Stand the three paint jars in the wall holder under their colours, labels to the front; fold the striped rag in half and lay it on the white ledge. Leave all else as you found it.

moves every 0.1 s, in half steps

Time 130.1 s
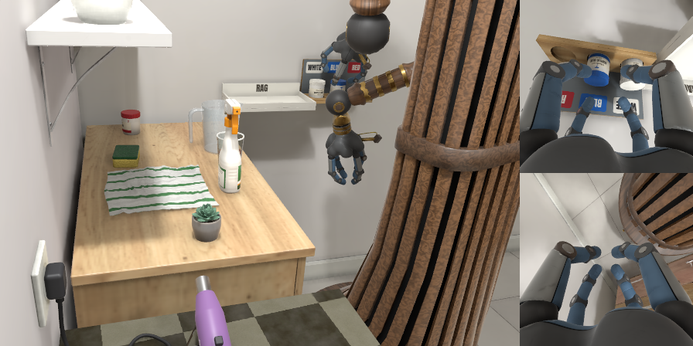C524 R590662619527595513417530454033t500473679i526500679m500526679r474500679e655536594 L580586683483583554465546418075t500547679i548500679m500452679r452500679e570534543

L449484451508464492500
L442486453508464492500
L437490455507464494500
L431494454505464493500
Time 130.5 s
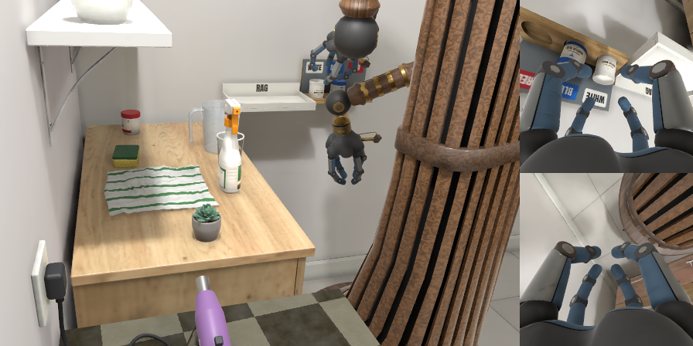C524 R590662619527595513417530454033t500473679i526500679m500526679r474500679e655536594 L568583672474581553491552415075t500547679i548500679m500452679r452500679e562535535

L426496454505462493500
L419498455505462493500
L416498456505464493500
L410500456505464493500e464500478
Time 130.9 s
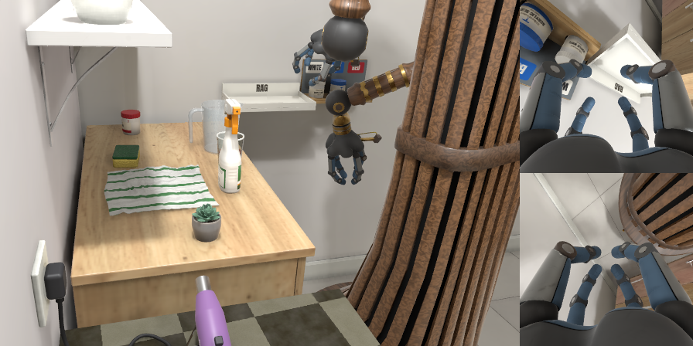C524 R590662619527595513417530454033t500473679i526500679m500526679r474500679e655536594 L550582663464581547518555419075t500547679i548500679m500452679r452500679e554536528

L408502457504462495500e468500479
L406504456502462495500e475500482
L403504457502462495500
L403506457504462495500
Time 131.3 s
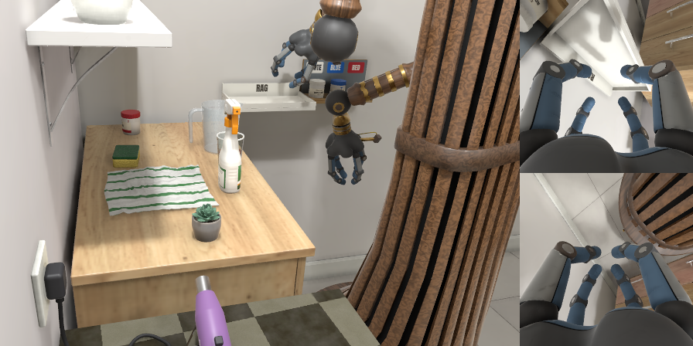C524 R590662619527595513417530454033t500473679i526500679m500526679r474500679e655536594 L529583653456581538542556429075t500547679i548500679m500452679r452500679e548536523

L400508458504462495500
L400508458505464493500
L400510460505464493500
L401510461502462495500e499500502
